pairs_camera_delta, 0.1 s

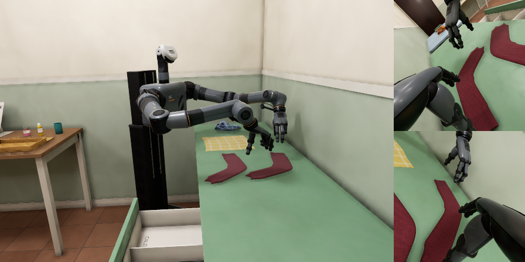R 286 87 1211, 4 96 27, 90 -15 42, 96, tips 17 -13 122, 29 106 123, 6 107 125, -13 41 67. L 440 31 1424, 4 96 26, 10 -27 96, 96, tips 17 13 122, 29 -106 123, 6 -107 125, -13 -40 67. Base. Camera 1338, -4 -96 -26

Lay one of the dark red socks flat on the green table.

R: position x=+1 y=+4 z=+0 rotation rx=+0.0 ry=+0.0 rz=+0.1 thumb thumb_x=+0 thumb_y=+0 thumb_z=+0 index index_x=+0 index_y=-1 index_z=+1 middle middle_x=+0 middle_y=-1 middle_z=+0 ring ring_x=+0 ring_y=+0 ring_z=+0 | L: position x=+1 y=+5 z=+1 thumb thumb_x=+0 thumb_y=+0 thumb_z=+0 index index_x=+0 index_y=+1 index_z=+0 middle middle_x=+0 middle_y=+1 middle_z=+0 ring ring_x=+0 ring_y=+0 ring_z=+1 | base forward=+0 left=+0 turn_left=+0.0
